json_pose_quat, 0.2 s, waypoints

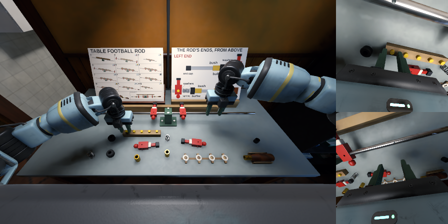R 488 -223 1031, 1 0 -100, 0 -100 0, 48. L 446 218 947, 1 0 -100, 0 -100 0, 28. Base. Head 0 46. Camera 112 0 1429, 69 0 -72, 0 -100 0
{"right": {"position": [0.488, -0.223, 1.031], "rotation": [0.000, 1.000, -0.002, 0.004], "gripper": 0.048}, "left": {"position": [0.446, 0.218, 0.947], "rotation": [0.000, 1.000, 0.002, 0.003], "gripper": 0.028}, "base": [0.000, 0.000, 0.000], "head": [-0.001, 0.807]}

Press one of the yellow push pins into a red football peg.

{"left": {"position": [0.446, 0.218, 0.940], "rotation": [-0.001, 1.000, 0.002, 0.004]}}
